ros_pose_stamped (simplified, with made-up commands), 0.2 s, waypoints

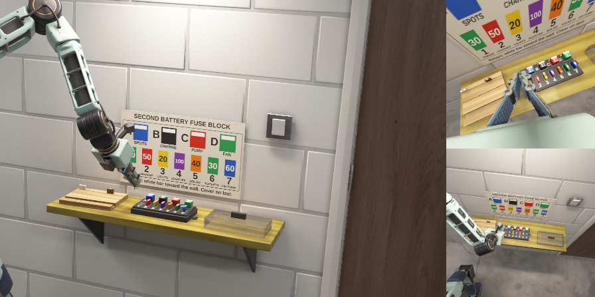R 301 -467 840, 66 -25 -71, -36 -93 0, 5. Base. Camera -1355 -839 1355, 97 6 -23, 8 -100 6
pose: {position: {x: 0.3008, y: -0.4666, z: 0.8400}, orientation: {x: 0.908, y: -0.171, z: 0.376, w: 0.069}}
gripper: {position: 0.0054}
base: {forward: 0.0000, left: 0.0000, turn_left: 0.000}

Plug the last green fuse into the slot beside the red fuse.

pose: {position: {x: 0.2944, y: -0.4811, z: 0.8350}, orientation: {x: 0.916, y: -0.123, z: 0.379, w: 0.049}}
gripper: {position: 0.0000}
base: {forward: 0.0000, left: 0.0001, turn_left: 0.000}
